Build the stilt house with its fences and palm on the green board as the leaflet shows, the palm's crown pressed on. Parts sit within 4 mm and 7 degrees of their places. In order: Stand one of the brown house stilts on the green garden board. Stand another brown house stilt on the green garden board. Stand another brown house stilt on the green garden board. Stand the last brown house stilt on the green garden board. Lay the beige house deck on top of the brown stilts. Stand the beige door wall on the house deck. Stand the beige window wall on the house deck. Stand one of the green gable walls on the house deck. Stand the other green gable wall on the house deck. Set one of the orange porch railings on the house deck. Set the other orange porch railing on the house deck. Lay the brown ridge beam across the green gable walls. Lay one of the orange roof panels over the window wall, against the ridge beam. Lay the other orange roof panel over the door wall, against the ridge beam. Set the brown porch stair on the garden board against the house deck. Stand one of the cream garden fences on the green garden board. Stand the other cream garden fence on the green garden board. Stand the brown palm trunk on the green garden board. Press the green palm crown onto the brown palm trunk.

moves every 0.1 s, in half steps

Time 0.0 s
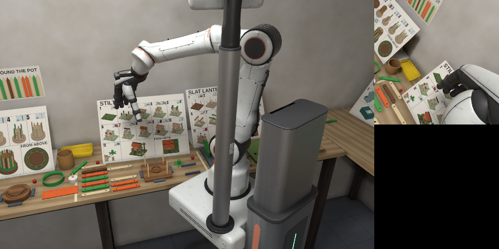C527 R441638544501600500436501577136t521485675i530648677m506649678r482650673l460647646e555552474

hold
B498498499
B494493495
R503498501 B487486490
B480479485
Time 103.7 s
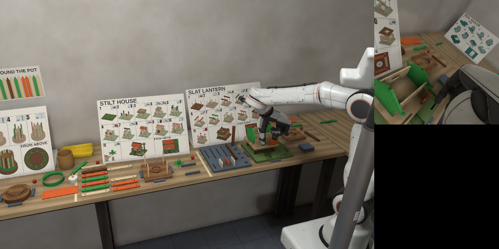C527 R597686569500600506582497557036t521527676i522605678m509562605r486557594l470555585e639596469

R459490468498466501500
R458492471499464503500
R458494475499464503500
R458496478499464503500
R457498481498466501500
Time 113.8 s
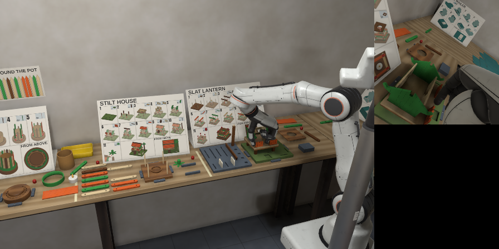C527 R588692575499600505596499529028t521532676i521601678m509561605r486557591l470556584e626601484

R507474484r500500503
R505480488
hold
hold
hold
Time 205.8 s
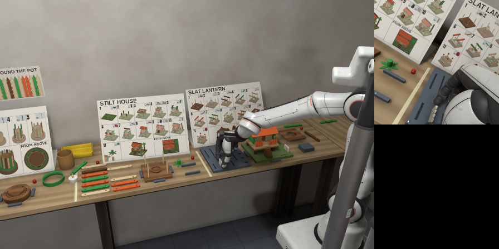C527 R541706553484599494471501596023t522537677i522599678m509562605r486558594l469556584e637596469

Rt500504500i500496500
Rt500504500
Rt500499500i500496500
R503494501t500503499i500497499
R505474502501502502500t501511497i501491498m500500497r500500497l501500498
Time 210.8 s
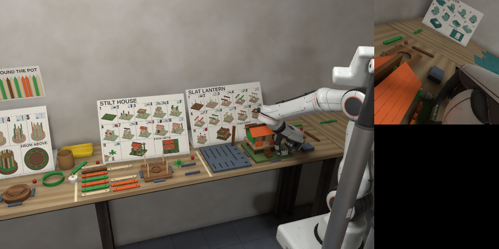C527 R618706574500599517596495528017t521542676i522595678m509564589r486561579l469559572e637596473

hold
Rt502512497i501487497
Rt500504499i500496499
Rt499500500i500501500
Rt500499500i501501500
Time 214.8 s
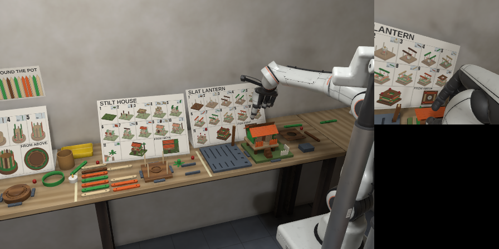C527 R578664590483598504521499598003t522549675i523583676m509562603r486558591l470556582e642596465

R458520519500464504500
R456528520500466504500
R456538520500466504500
R456546520499466503500i500501500
R458554519499466503500
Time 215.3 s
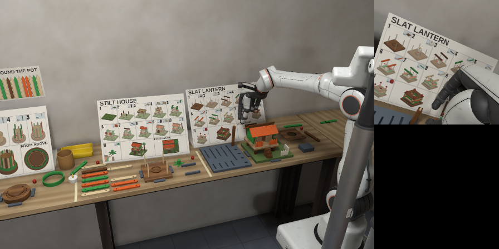C527 R565673595482598497487501599010t521544677i523588678m508562606r486557594l470556585e637597474

R460558518500468504500
R469556515500476504500
R482548508500486504500
R494528501500494504500
hold
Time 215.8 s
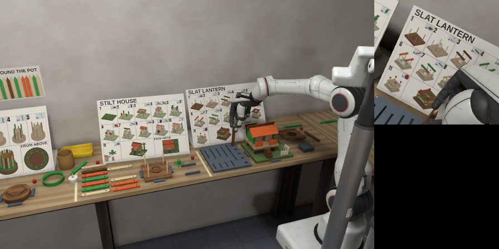C527 R559684598481598493471501596010t521544677i523588678m508562606r486557594l470556585e633598483

R503500498
R502500499500500500500i500501500
hold
hold
R501510497500506500500t500504500i501498500m499499499
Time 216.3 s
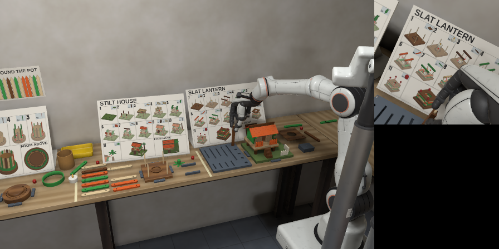C527 R559685598480598493471501596010t521544677i523588678m508562606r486557594l470556585e633598483

R501520497500510500500t500506500i501496500
R501516497t500506500i501496500
R502504499500502500500t500506500i500496500
Rt500506500i500496500
Rt500506500i500496500
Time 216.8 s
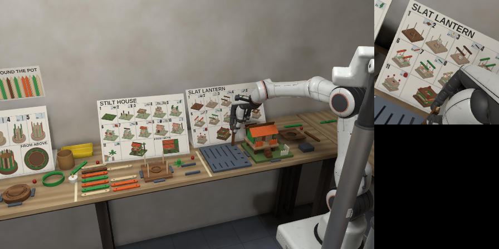C527 R559688598480598494475501597000t522552677i524583679m507561605r486557594l470556585e632599483

Rt500503499i500498499
Rt500506497i500493497m501500498r500500497l500500498
Rt501511496i501489496m501500495r500500496l501500496
Rt501512496i501488496r500500496
R502492499m501500495r500500496l501501496
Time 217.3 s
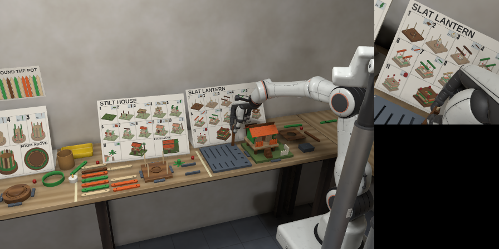C527 R559688598480598494475501597000t521553676i524581678m508562601r486557590l470556581e632599483

R502468499t502512496m501500496r500500496l501501496
R502438499m501500496r500500496
R503410498m500500496r500501496l500501497
R503394498i501489496m500500496r500501496l500500497
R514390501m500500496r500501496l500501497
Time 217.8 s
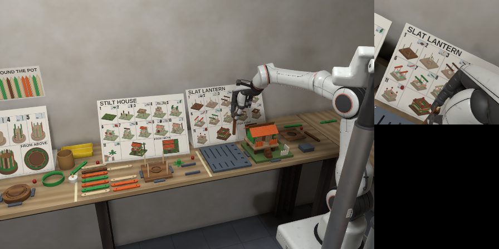C527 R560667598480598494476501597000t521554676i523581678m509562594r486558584l470557576e634598480

R531398503497500499500m500500496r499501496l500501497
R561424507
R589450512500500500500m500501497r499502498l500501498
R606476516
R610492516
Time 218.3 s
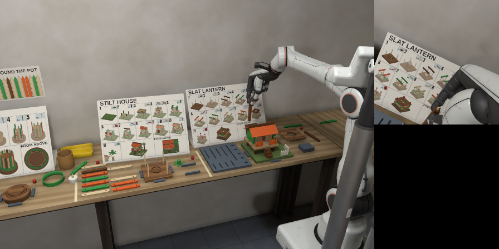C527 R577652601480598494476501597000t521554676i523581678m509563590r486559580l469559573e638597477

R612500515m500501499r500502499l500501500
R610500516502502499500
R607508515
R605524514
R582554511
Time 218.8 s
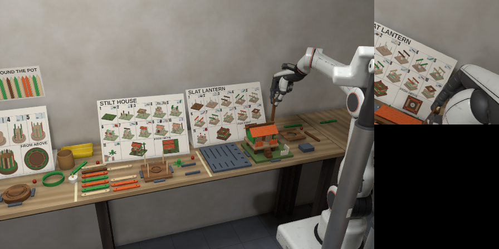C527 R609656605479598495476500597000t521554676i523581678m509564589r486561579l469560572e642596474

R554584506
R527602503
R510604501
R499586498
R499560498
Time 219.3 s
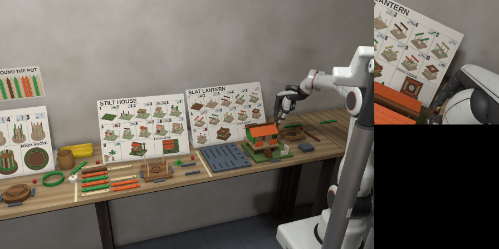C527 R614681606480598494476501597000t521554676i523581678m509564589r486561580l469560572e642597478

R499534498
R501514497
R501500497502500499500
hold
hold
hold
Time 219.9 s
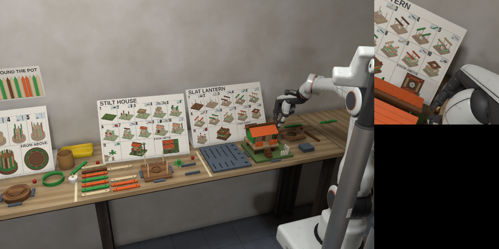C527 R614684606480598495476500597000t521554676i523581678m509564589r486561580l469560572e642597478

R497502499
R497506499
R500516500
R502522499t501511496
R502516499
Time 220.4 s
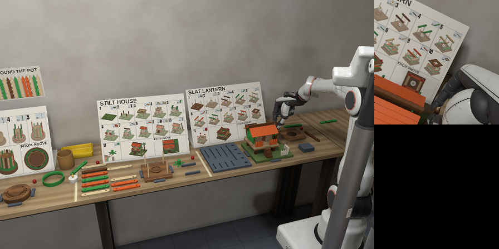C527 R614688606480598494476501597000t521554676i523581678m509564589r486561580l469560572e642597479

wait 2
Rt501509498i501492498
Rt500503499i500497499
Rt500499500i500501500
Rt500499500i500501500
Rt500498500i500502500
Rt500498500i499502500
Rt500497500i499504500
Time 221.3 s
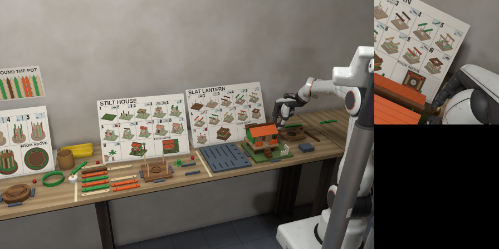C527 R614688606480598495476501597003t520550676i523584678m509564589r486561580l469560572e642597479

Rt501496500i500503500m500499502r500499502l500499502
Rt501496500i500502500m500500503r500500505l500500504
Rm500498510r500498505l501498505
Ri499501500m500499506r500495506l502497508
Rm499499510r500497506
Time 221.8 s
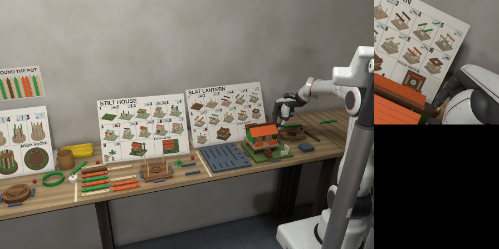C527 R614688606480598495476501597008t521546676i522587678m509562597r486557587l469557580e642597479

R499494498m499500507r500498505l501498505
R499484498m500500507l500500503
R502472499r500500503l500500502
R502468499
R502472499r500501502
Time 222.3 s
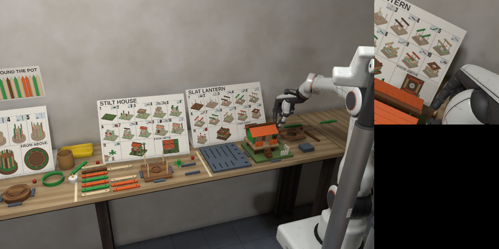C527 R614683606480598495476500597008t521546676i522588678m509562605r486556592l469556584e642597478

R501484497r500501502
hold
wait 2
Rt500498501i500503501m499500502
Rt500485503i500518504m499501517
Rt500464504i504537504m498513545
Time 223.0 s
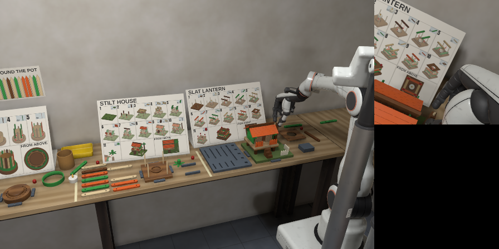C527 R614681606480598495476500597015t521542678i522594680m509561610r486557594l469556584e642597478

Rt501454501i509549499m498554565
Rt501456496i506537496m498581552
Rt500472494i508523495m502570524
Rm502533502
Rm502512499
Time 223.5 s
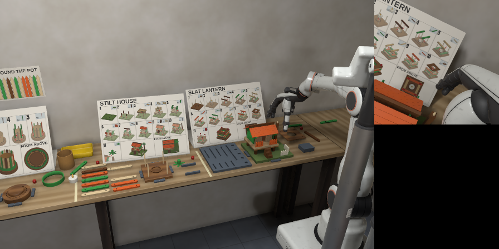C527 R614681606480598495476500597136t521485675i533647677m508644678r486557594l469556584e642597478

Rt500499500
hold
hold
hold
hold
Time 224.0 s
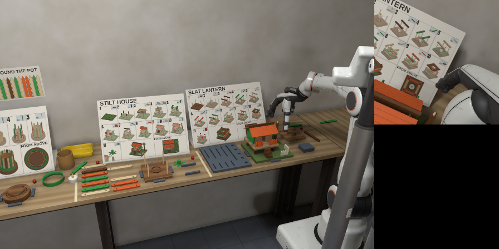C527 R614681606480598495476500597136t521484675i534648677m509649678r486557594l469556584e642597478

R477494488500504500500t500505501i500491501m500494500
R450490473501508497500t500511501i500485501m500489500
R427484461503510496500t500513501i500486501m500488500
R414482454503512496500t500513500i500488500m500488500
R407482449502514495500t500512500i500488500m500488500
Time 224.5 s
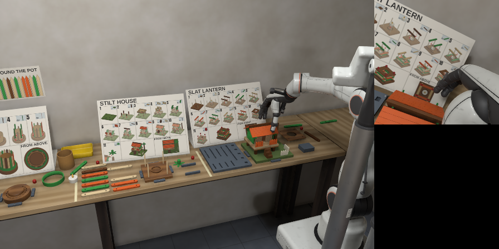C527 R597679597483598498485500599109t522501677i534629678m508633678r486557594l469556584e642596469

R405482450500514496500t500512500i500489500m500488500
R408482451498514497500t500513500i500489500m500488500
R409482453498514497500t500512500i500489500m500488500
R408482451500514496500t500510500i500488500m500488500
R408482451500512496500t500510500i500488500m501488500
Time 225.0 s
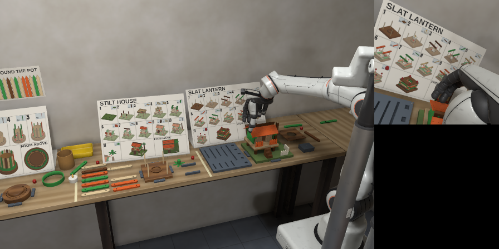C527 R572674584488599500499500600072t522519677i534610678m508614678r486557594l469556584e642596465

R407488454498512497500t500510500i500488500m501488500
R405496457498514497500t500509500i500487500m500488500
R405506462498514497500t500509500i500489500m500488500
R404516464498512497500t500510500i500494500m500489500
R404526469498512497500t500510500i500497500m500495500
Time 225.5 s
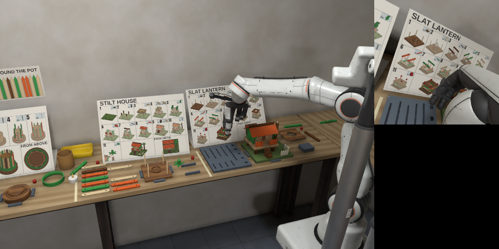C527 R546675574493600502513499599039t522534677i534594678m509595678r486557594l469556584e632597473

R406534472498514497500t500500499i500498500
R407538474499512498500t500503499i500496499m500497499r500500498l501500499
R406540475499512498500t500503500i500499500m500498500r500499500l501500500
R408538476498512497500t500504500i500499500m500499500r500500499
R408538476496512497500t500507499i499498499m500497499r500501497l500500497
